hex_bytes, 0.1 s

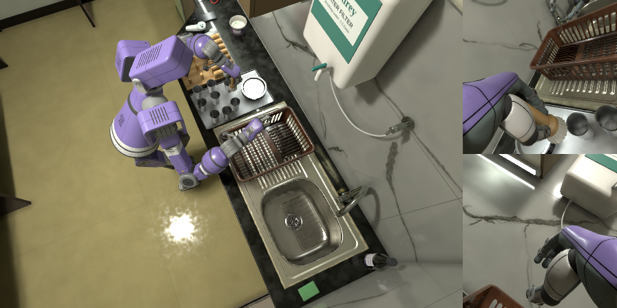R 132 1195 608, 65 60 47, 46 -80 39, 40, tips 15 19 124, 24 74 125, 6 75 125, -10 40 66. L -20 1234 865, 4 100 2, -93 3 36, 14, tips 15 -31 124, 23 -60 125, 6 -60 125, -10 -44 56. Base. Camera 2293, -2 94 35, 100 2 0

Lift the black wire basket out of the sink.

800800800800800800942800800800800800800800800800800800800800800800800800800FFF8008008008008008008008008008008008008007A7800
